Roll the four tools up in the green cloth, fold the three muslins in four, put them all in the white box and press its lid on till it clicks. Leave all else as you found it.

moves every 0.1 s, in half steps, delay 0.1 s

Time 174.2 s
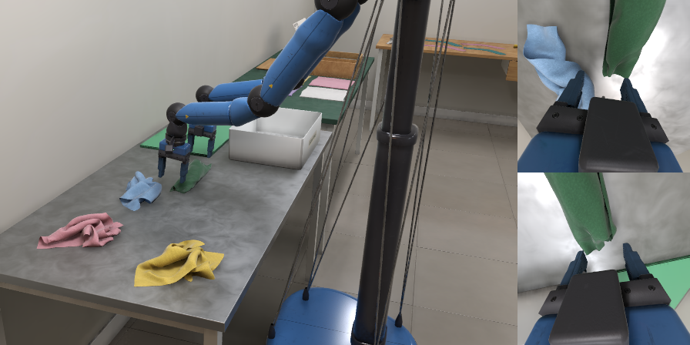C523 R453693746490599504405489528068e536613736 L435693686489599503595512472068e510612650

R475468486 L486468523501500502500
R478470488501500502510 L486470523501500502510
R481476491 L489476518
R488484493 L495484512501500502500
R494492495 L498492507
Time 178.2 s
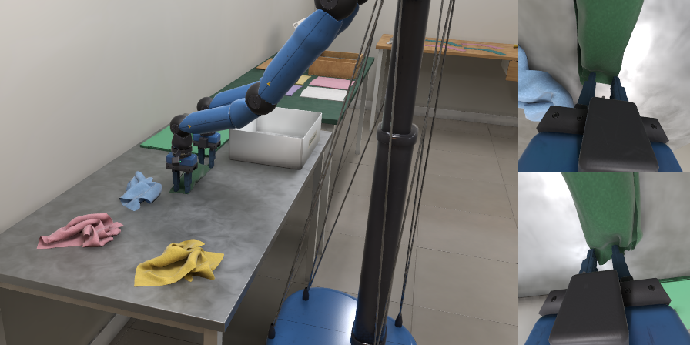C523 R460705744500600500404500528030e531610737 L444704684500600500596500472030e509611651

R500502500500500500494 L500502500500500500494
R500502500
hold
L500504500
hold
hold
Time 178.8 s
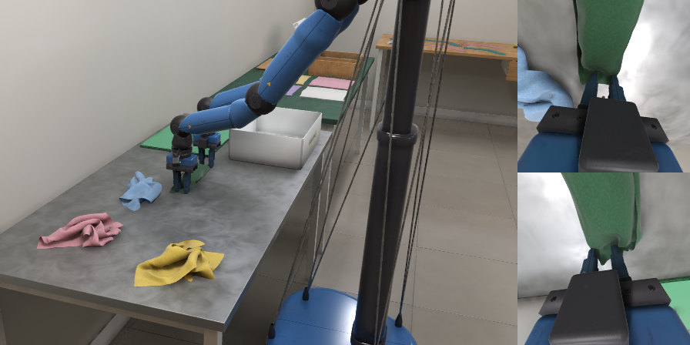C523 R460705744499600500404499528025e531609737 L444705684499600500596501472024e508611651

R502504499
hold
R502502499
L500502500
hold
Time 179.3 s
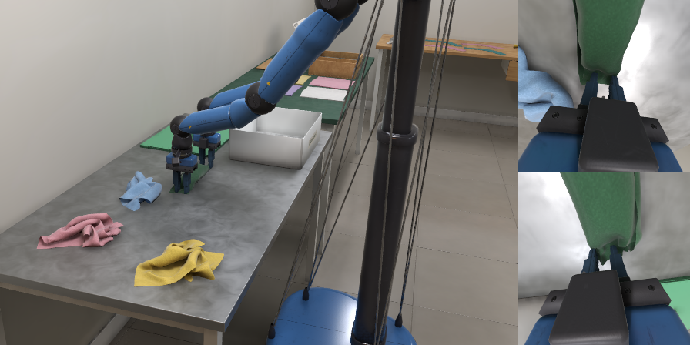C523 R460705744499600500404499528025e531610737 L444705684499600500596501472024e508611651

hold
L502504499
hold
L500502500499500498500
R500504500
hold
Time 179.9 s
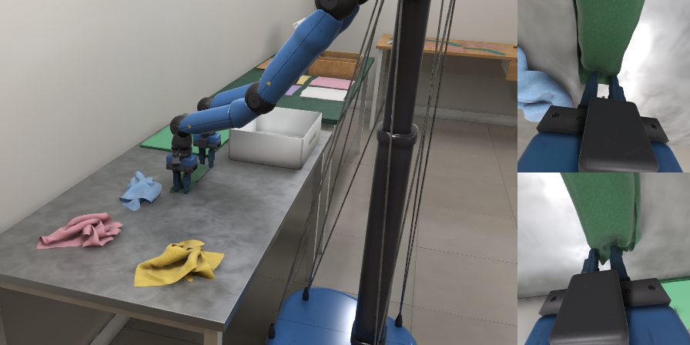C523 R460705744499600500404499528025e531610737 L444705684500600500596500472024e508610651

hold
R500502500
hold
L502504499
hold
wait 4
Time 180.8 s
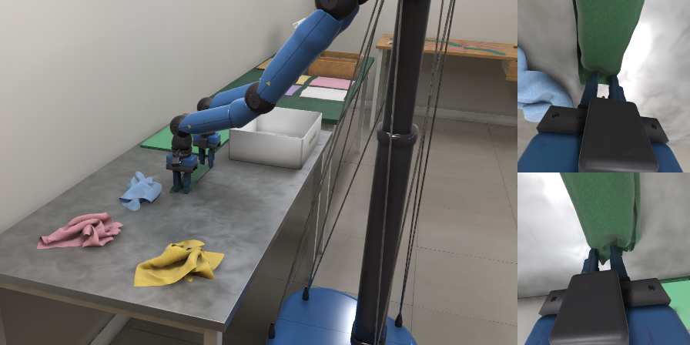C523 R460705744499600500404499528024e531609737 L444705684500600500596500472024e508610651

hold
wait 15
R500504500 L500502500
hold
R502502499 L500504500
hold
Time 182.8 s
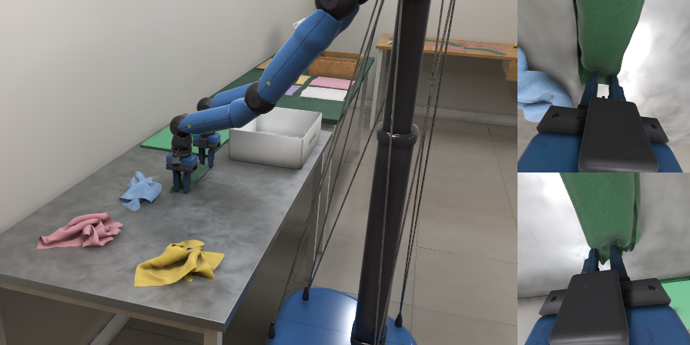C523 R460705744499600500404499528024e531609737 L444705684500600500596500472024e508610651

hold
hold
R500504500
hold
R500502500500500500494 L502504499500500500494
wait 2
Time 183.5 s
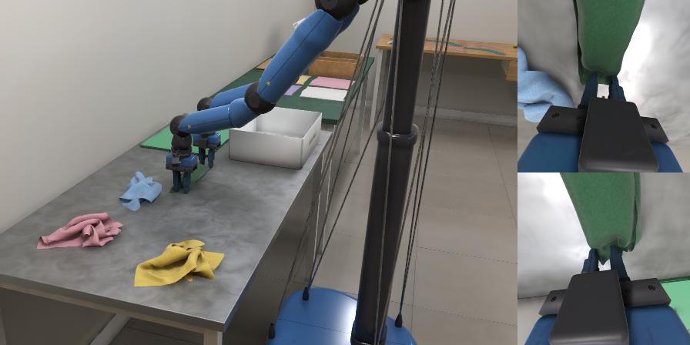C523 R460705744499600500404499528025e531610737 L444705684500600500596500472024e508610651

hold
R502504499499500498497
hold
R502502501500500500496 L502502499499500498494
hold
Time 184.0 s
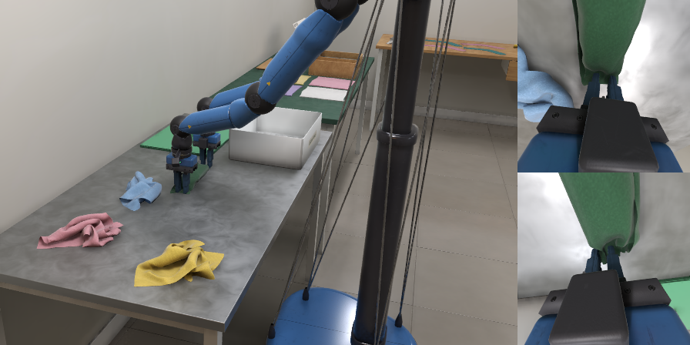C523 R460705744499600500404499528016e531609737 L444705684499600501596501472018e508611651

L500504500
R500504500
R500504500501500498496 L502504499500500500496
hold
R502502499500500500497
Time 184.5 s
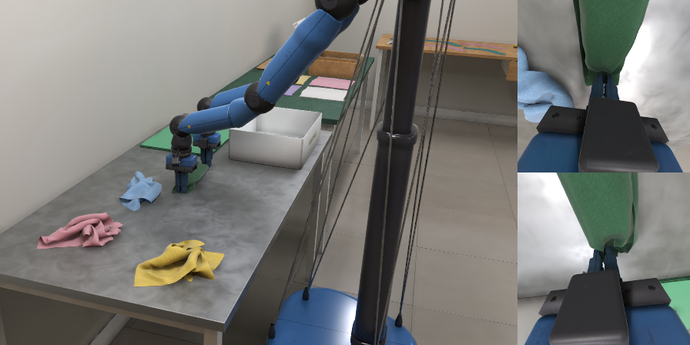C523 R460705744499600500404499528009e531609737 L444705684500600501596501472006e508610651

hold
R502504501 L504502499498500499495
L504504499
hold
hold
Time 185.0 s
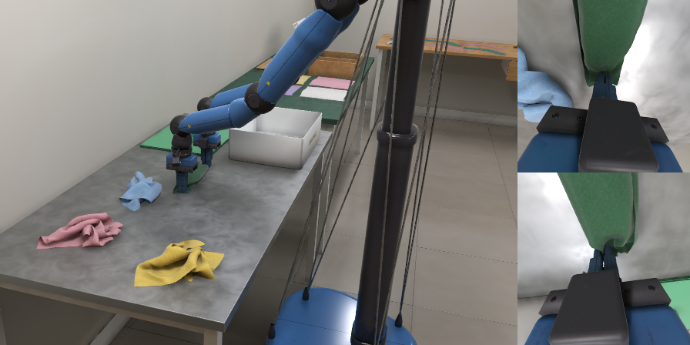C523 R460705744499600500404499528008e531610737 L444705684500600500596500472002e508610652

hold
hold
hold
R500504500
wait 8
R502502499
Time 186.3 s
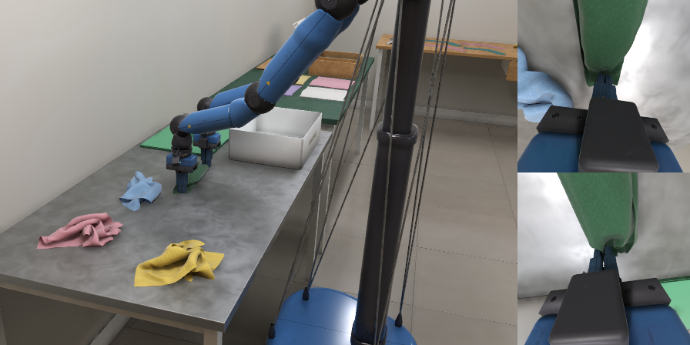C523 R460705744499600500404499528008e531609737 L444705684500600500596500472002e508610652

hold
hold
hold
hold
R502494499 L499496498
R504484501499500498500 L501486498
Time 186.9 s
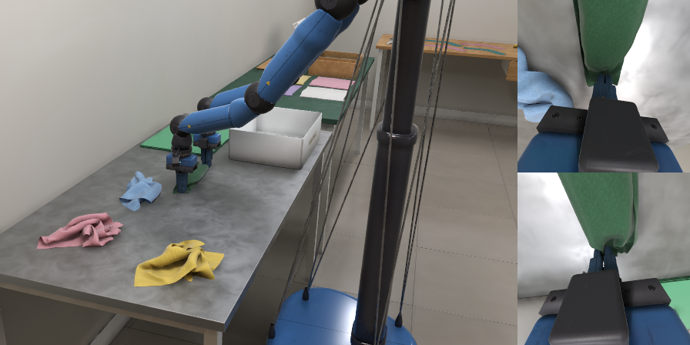C523 R460705744499600500404499528008e531610737 L444705684500600500596500472002e508610652

R508476500 L500478500
R510470497501500498500 L500472500
R508470498501500496500 L504470499
R508472498499500496500 L506472498499502498500
R506474498499500496500 L506474498498502494500
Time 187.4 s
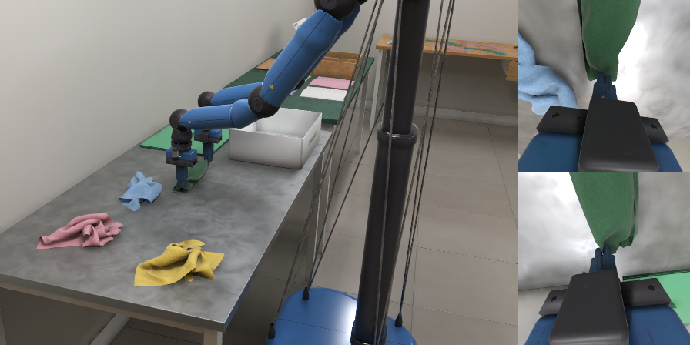C523 R462698743501600500404501528004e536613736 L444699684500600500596500472002e511613650

R506476498498500494500 L508476498498500492500
R506476498498500494500 L508474498498500494500
R508474498498500494500 L508474498498500494500
R510472497498500494500 L510474497498500494500
R510472497498500494500 L512472497498500494500
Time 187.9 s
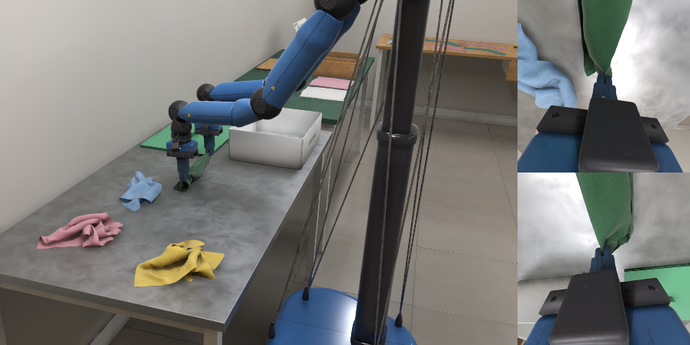C523 R464691743506600499404506528004e538614736 L446692683505600498596494471002e513614649

R512472497498500494500 L513472496498500494500
R513470496498500494500 L513470496498500494500
R515468496 L515468494498500494500
R515470496499500496500 L515470494498500494500
R515474496498500494500 L515472496
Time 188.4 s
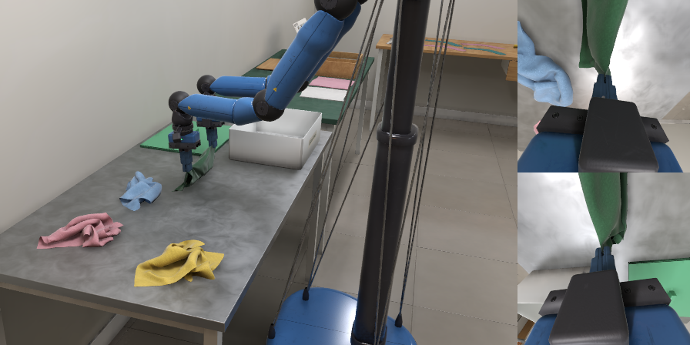C523 R467683742510599497405511528003e540615736 L450683682510599497595489471002e515615648

R512476497 L513476496499500496500
R509482495499500496500 L510482497
R505488496 L506488498
R502494499
hold
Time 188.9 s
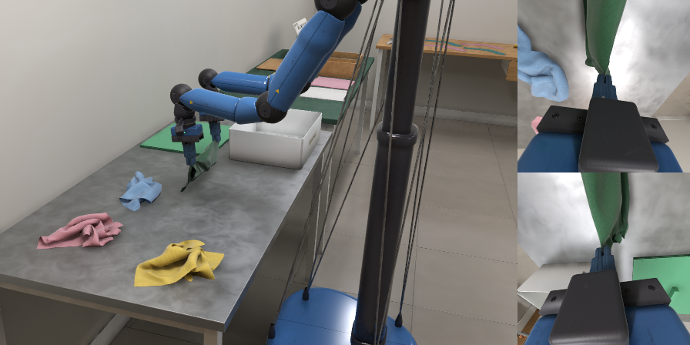C523 R470677741514599496405514528003e541616736 L453678681513599496595487471002e516616647

hold
hold
hold
hold
hold
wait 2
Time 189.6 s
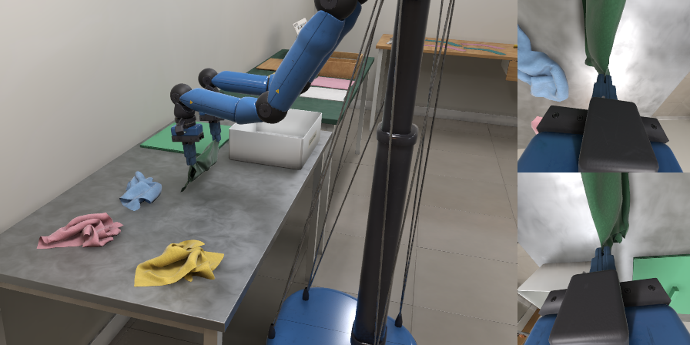C523 R470677741514599496405515528003e541616736 L453678681513599496595487471002e516616647

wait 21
R496502501 L496502501
R492504502 L490504503499498498500
R487506506 L485506504
R483510507 L481508506
R481512508 L481510506
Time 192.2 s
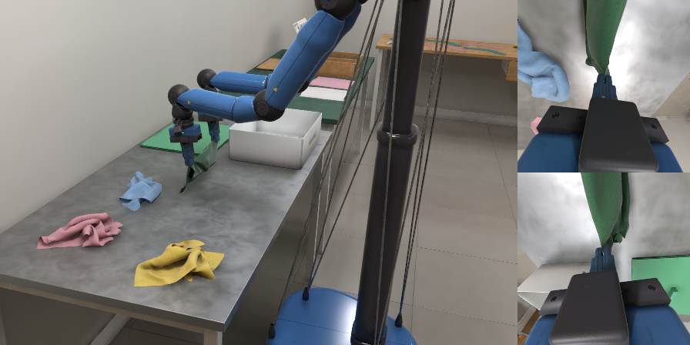C523 R468678742514599496405515528003e539615736 L451679682514599496595485472002e514615648

R481510506 L481510506
R481510506501500502500 L481510506
R483510507 L479510506
R483510507 L481510506
R481510506501500502500 L483508505
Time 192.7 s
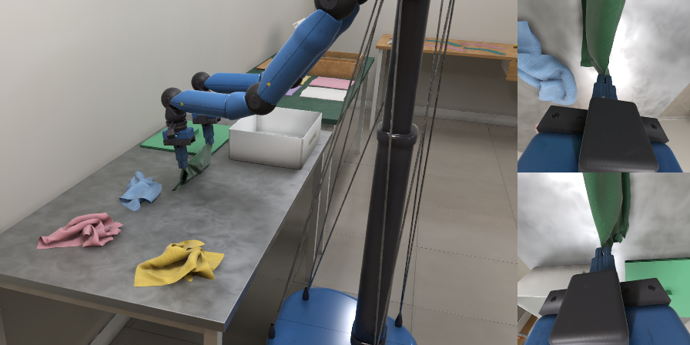C523 R463682743514599496405514528003e533611737 L445682684514599496595485472002e508610651

R481510506501500504500 L483508505501500502500
R481510506 L481510506501500504500
R483510505501500504500 L481510506502500506500
R483510505502500506500 L483510505502500506500
R485512504502500508500 L485512504502500508500
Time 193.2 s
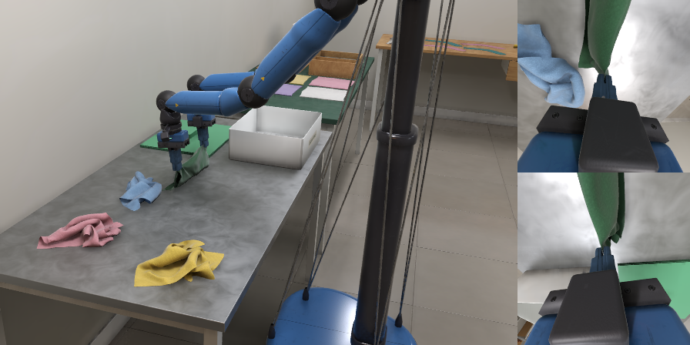C523 R458685745511599497405512528003e528607738 L440685685512599497595488472002e503606653

R485512506502500508500 L485512504503500510500
R485514504503500512500 L485514504503500512500
R487516504504500515500 L487516504504500513500
R494514502504500513500 L494516502504500513500
R504512499503500510500 L502512499503500512500
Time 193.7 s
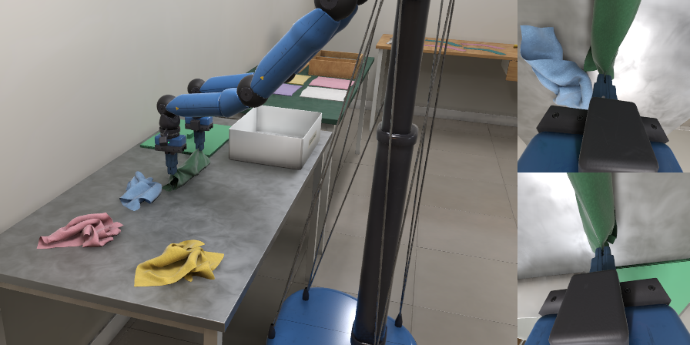C523 R453689746502600500404502528003e528607738 L436689686503600499596497472002e503606653

R509512495503500510500 L512512497503500510500
R515514496503500510500 L515512496502500508500
R517512495502500508500 L517512495502500508500
R517512495502500508500 L517512495502500508500
R517512495502500508500 L517514495502500508500
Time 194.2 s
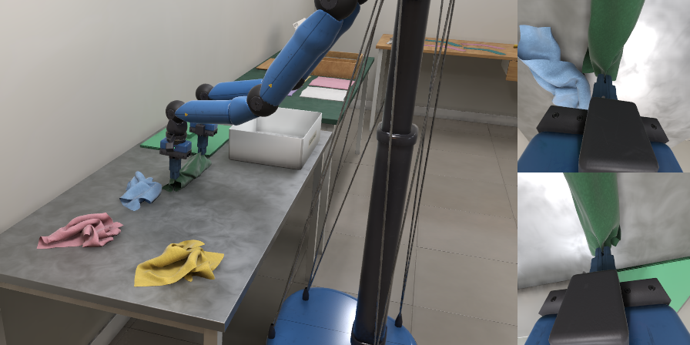C523 R456693745493600502404493528003e537613736 L438693686494600502596507472002e511613650

R517512495502500506500 L515512496502498506500
R515512496502500506500 L515512496502498506500
R513512496502500508500 L515512496502500508500
R513512494502500506500 L515512496502500508500
R515514494502500506500 L513512496502500506500
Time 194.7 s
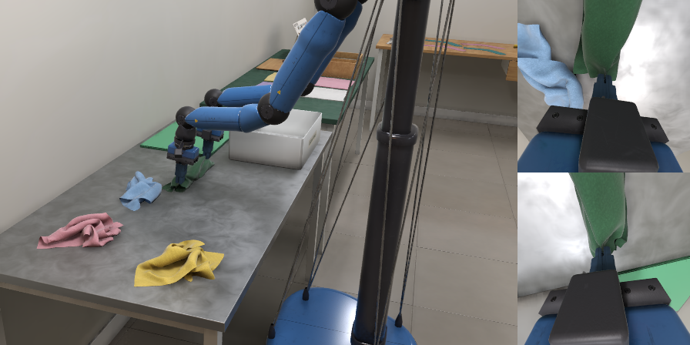C523 R460696744486599504405486528003e545618735 L443696684487599504595514473002e519617646

R515514496502500506500 L515514496501500504500
R518516497501500504500 L515514496501500504500
R515516496501500504500 L515516496502500506500
R517518495501500504500 L517518495
R513514496501500504500 L515516496501500504500
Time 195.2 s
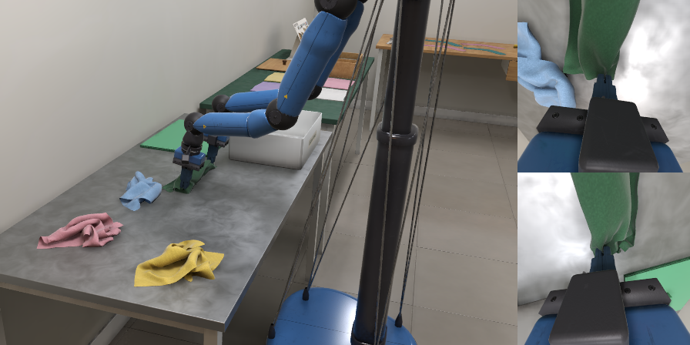C523 R464700743482598505406481528003e552621734 L447700683482598505594519473002e525620644

R510510497 L510510497
R504506499501500502500
hold
R500500500
hold
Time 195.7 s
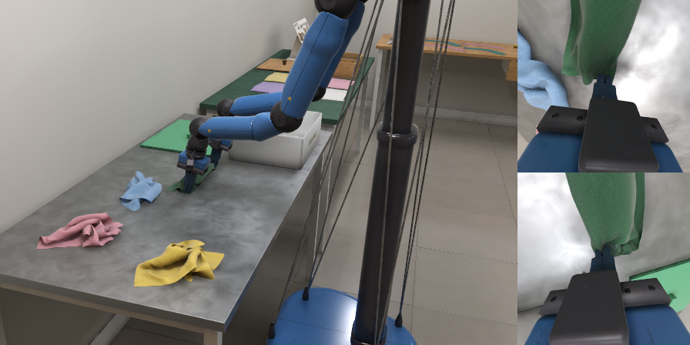C523 R467703742480598506406479528003e555622734 L449703682480598505594520473002e527621643

hold
hold
hold
hold
hold
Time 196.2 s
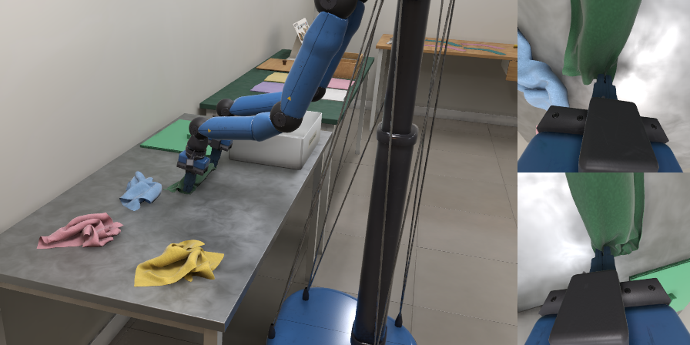C523 R467703742480598506406479528003e555622734 L449703682481598505594520473002e527621643

hold
hold
hold
hold
hold
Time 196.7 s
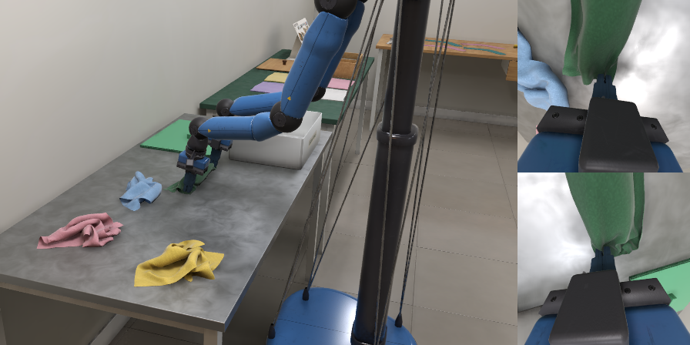C523 R466703742480598506406479528003e555622734 L449703682481598505594520473002e527621643

hold
hold
R500500500500500500526 L500500500501502502527
R500500500500500500527 L500500500501502502528
hold
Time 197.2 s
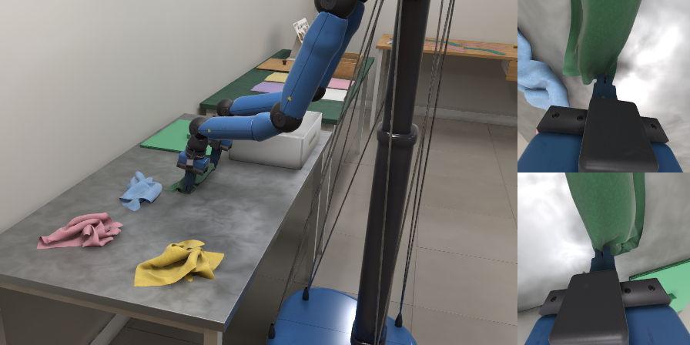C523 R466703742480598506406479528003e555622734 L449703683480598506594521473002e528621643

hold
hold
hold
hold
hold
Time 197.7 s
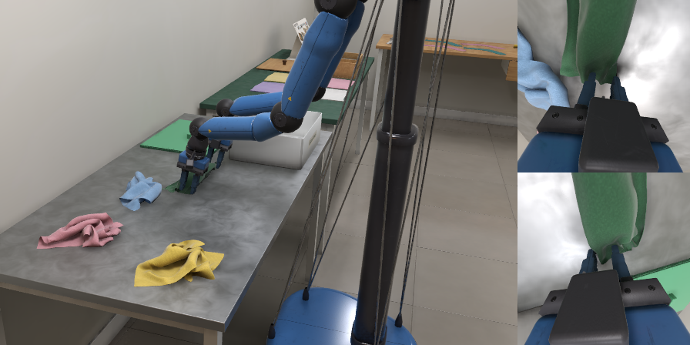C523 R466703742480598506406479528030e554622734 L449703683480598506594521472030e528621642

L499500498
R501498502
L499498498
R501500502500500500505 L499498498500500500505
R501496502 L499496498
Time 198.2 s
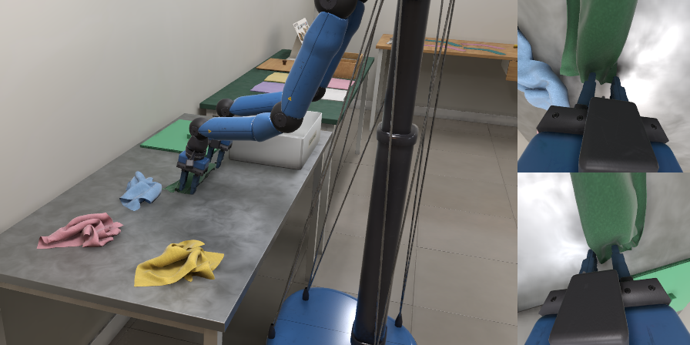C523 R466703743480598506406479528030e554622734 L449703682480598506594521472030e528621642

R501490502499500498511 L499490496499500498511
R501482502499500496500 L498482494
R499474502499500496506 L496476495499500496507
R499472502499500496500 L497472497
R496472501499500496512 L496470499499500496512
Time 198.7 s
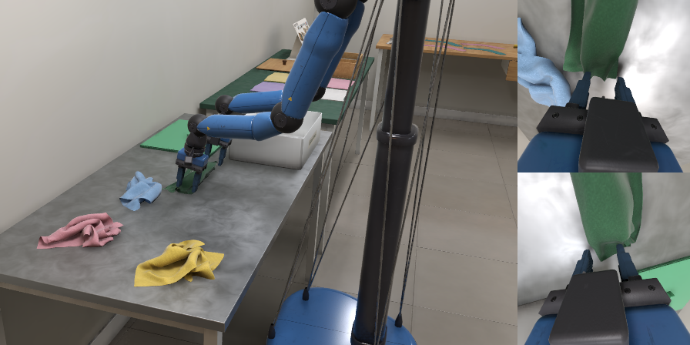C523 R466699743482598505406481528047e554622734 L448699681482598505594519472047e528621642

R491470496498500494500 L495472506498500494500
R485470490498500494512 L492470515498500494511
R479470485498500494500 L490468524498500494500
R476468482498500492511 L490468530498500492512
R473468479498500492500 L491470532498500492500
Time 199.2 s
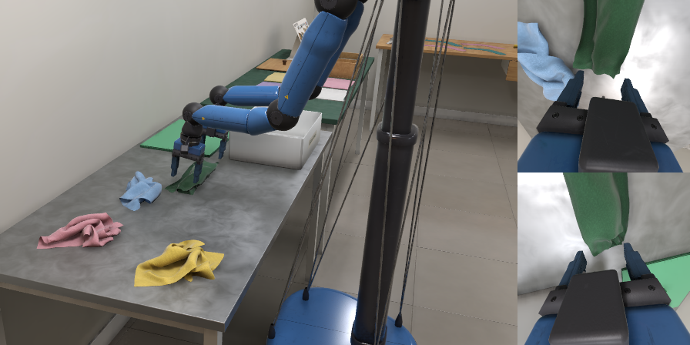C523 R463691741487599504405486528071e550620734 L446691684486599504595514472070e524620644

R475474480498500494512 L490472530498500494511
R481480485 L492480521499500496500
R488486489499500498500 L496486514
R494492495 L500492508499500498500
L501498502
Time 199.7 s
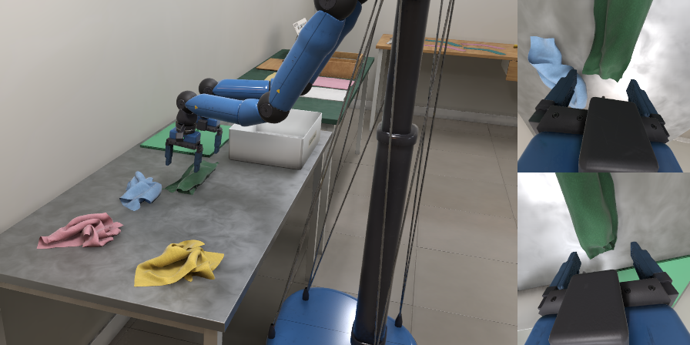C523 R457684737491600503404491528094e542616733 L444685691491600503595510472094e518616649

hold
hold
L500498500
R500498500
Re500514500 L500498500e502516499
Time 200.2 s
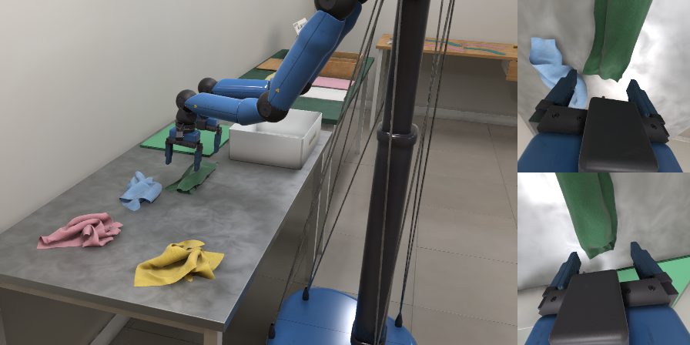C523 R457684737491600503404491528094e542616733 L444684691491600502596509472094e517616649

Re502528499 Le502528499
Re502534499 Le503534497
Re500534500 Le502534499
Re500534500 Le500534500
Re498530501 L500500500e500532500
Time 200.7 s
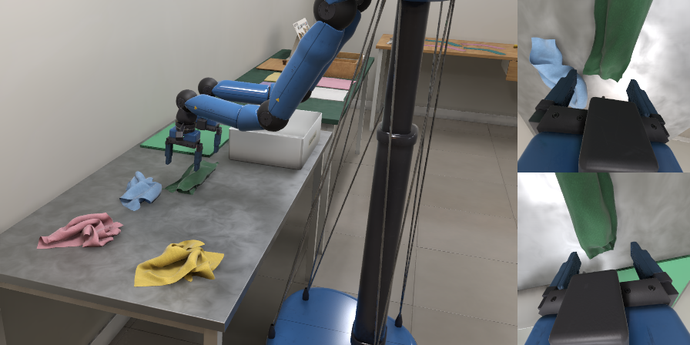C523 R457684737491600503404491528094e542623733 L444684691491600502596509472094e518623649

Re498524501 Le500526500
R499500498
Re498508501 Le500508500
hold
L502502499
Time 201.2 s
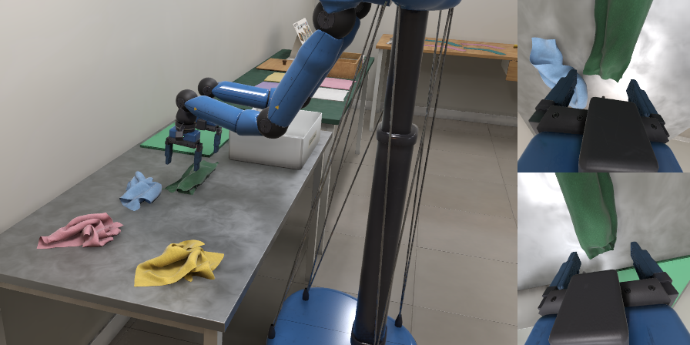C523 R457684737491600503404491528094e542629733 L444684691491600502596509472094e518628649

hold
hold
R499504502499500498493 L496504499499500498489
R495508506499500496485 L491510496499500498477
R492512509 L486516496499500498500
R491516511497500497481 L482520497499500496469
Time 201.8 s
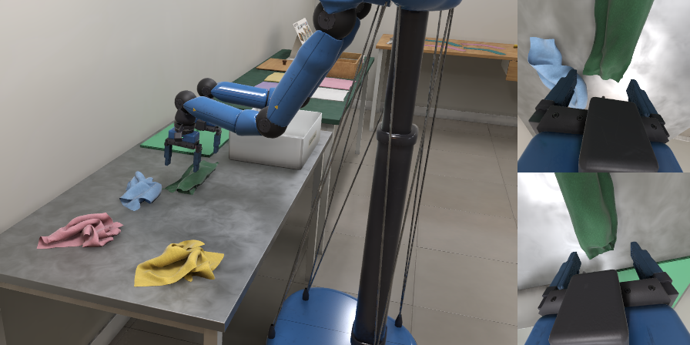C523 R457685737493600502404493528091e541628733 L443685691492600502596508472091e517628650

R489518512496500495500 L480520495498500494500
R487518512498500494493 L480522495499500496487
R487518512499500496500 L480524495499500496500
R491518511499500496493 L480522495499500496489
R490516509499500496500 L482518495499500496500
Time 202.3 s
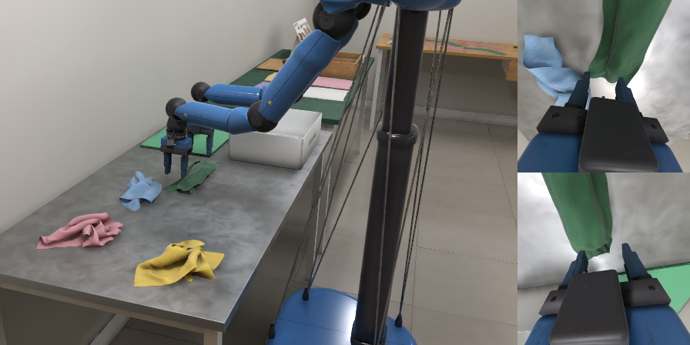C523 R453690740497600500404497528065e535625735 L438692689497600501596503472049e510624652

R492512509499500496492 L484516496499500496489
R493508506 L489512497
R495504506 L495508497499500498500
R501502502 L498502499
hold
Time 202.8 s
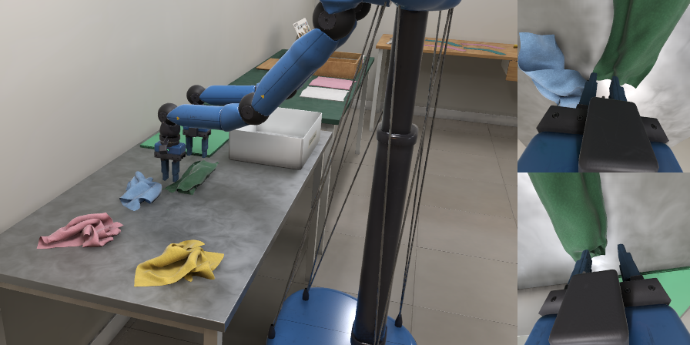C523 R451694742500600500404500528050e530621736 L434696688500600500596500472026e503619653

hold
R500500500
hold
R500500500499500498497 L500502500
R501506504 L500510500
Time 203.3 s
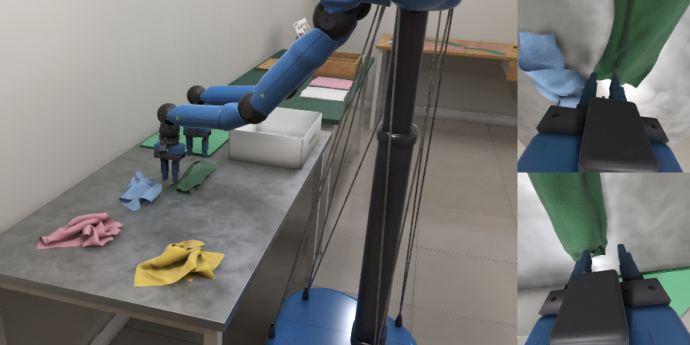C523 R451694742500600500404500528050e530621736 L434696688500600500596500472026e503619654

R504514507 L500516500
R507522508500500500497 L498522501
R507524510500500500493 L498526499
R505522509 L499524498
R504518505 L500520500
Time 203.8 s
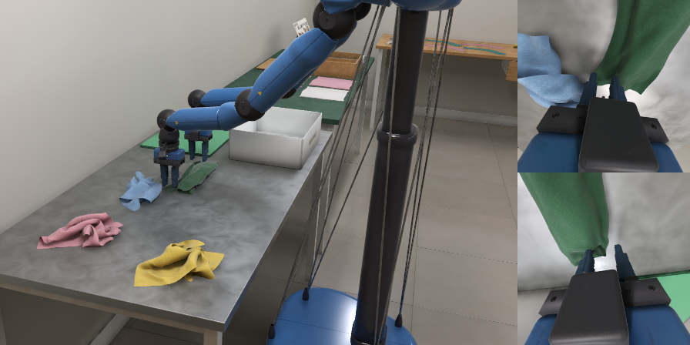C523 R453699745501600499404501528040e529621737 L433702688500600500596500472026e501617655

R503512503 L498514501
R502508501 L500512500
R500506500 L502508499
R500504500 L500504500
R500502500
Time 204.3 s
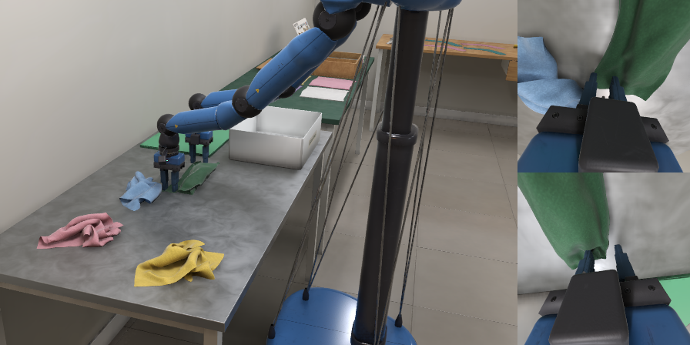C523 R453702745501600499404501528040e529620737 L433705688500600500596500472026e499615656

hold
hold
R500500500500500500491 L500504500500500500496
hold
hold
hold
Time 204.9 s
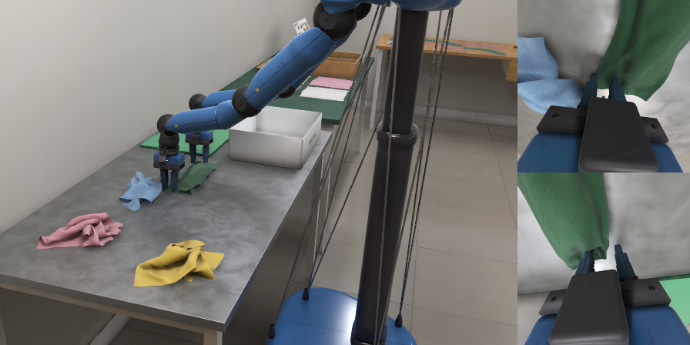C523 R453702745501600499404501528040e529620737 L433705688500600500596500472022e498614656

hold
hold
R500500500500500500492 L502504499500500500496
hold
R502500499
